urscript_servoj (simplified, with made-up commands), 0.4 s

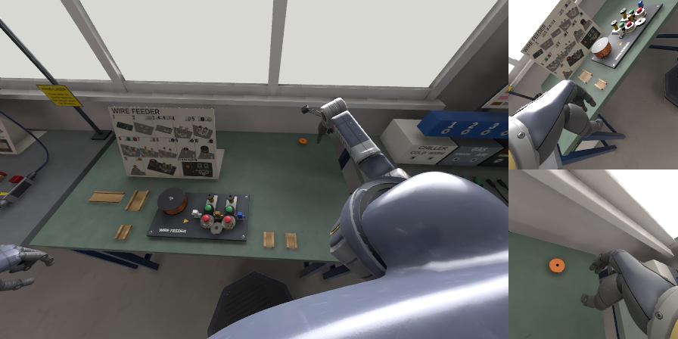R joints 71 62 -68 69 28 -71 47, 523 -588 103, 1 -3 -100, 58 -81 3, 53, tips 15 13 124, 24 81 125, 6 81 125, -10 40 66, -22 39 59. L joints 88 57 -62 83 88 -94 -64, 399 437 132, 1 -1 -100, -62 78 -1, 17, tips 15 -24 125, 16 -69 126, 7 -43 74, -10 -41 66, -22 -39 59. Torso joints 630. Base. Head -26 52. Camera 100 -34 635, 56 -27 -78, -44 -90 0
right: servoj([1.2409, 1.0845, -1.1880, 1.2081, 0.4870, -1.2393, 0.8215])
right: rq_move(114)
right: set_thumb([0.015, 0.013, 0.124])
right: set_index([0.024, 0.081, 0.125])
right: set_middle([0.006, 0.081, 0.125])
right: set_ring([-0.010, 0.040, 0.066])
right: set_little([-0.022, 0.039, 0.059])
left: servoj([1.5434, 0.9950, -1.0894, 1.4520, 1.5274, -1.6418, -1.1222])
left: rq_move(210)
left: set_thumb([0.015, -0.024, 0.125])
left: set_index([0.016, -0.069, 0.126])
left: set_middle([0.007, -0.043, 0.074])
left: set_ring([-0.010, -0.041, 0.066])
left: set_little([-0.022, -0.039, 0.059])
set_torso([0.630])
set_base([0.000, 0.000, 0.0000])
set_head([-0.4516, 0.9001])

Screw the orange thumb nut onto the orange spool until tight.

right: servoj([0.9545, 1.1688, -1.1493, 0.8438, 0.4925, -1.1618, 0.9156])
right: rq_move(113)
right: set_thumb([0.015, 0.012, 0.124])
right: set_little([-0.021, 0.039, 0.059])
left: servoj([1.5460, 0.9954, -1.0888, 1.4563, 1.5284, -1.6436, -1.1204])
left: rq_move(212)
left: set_thumb([0.015, -0.025, 0.125])
left: set_index([0.015, -0.069, 0.126])
left: set_middle([0.007, -0.043, 0.075])
left: set_little([-0.021, -0.039, 0.059])
set_base([0.000, 0.000, -0.0002])
set_head([-0.4501, 0.9001])
